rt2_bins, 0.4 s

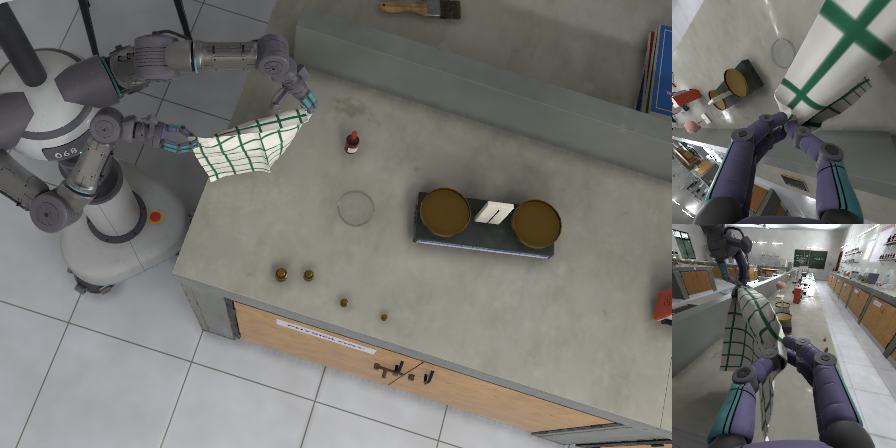R 264 229 1161, 57 81 -12, 82 -55 15, 0, tips 0 -4 98, 8 4 98, -8 4 98. L 307 476 1176, 38 32 -87, -86 -23 -46, 0, tips 0 6 96, 8 -3 97, -8 -2 97. Camera 897 75 2622, -22 22 -95, 47 88 9

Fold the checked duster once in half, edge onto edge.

0 128 133 131 137 155 136 253 128 128 128 128 128 128 128 128 128 126 139 120 146 128 128 255 128 128 128 128 128 128 128 128 128
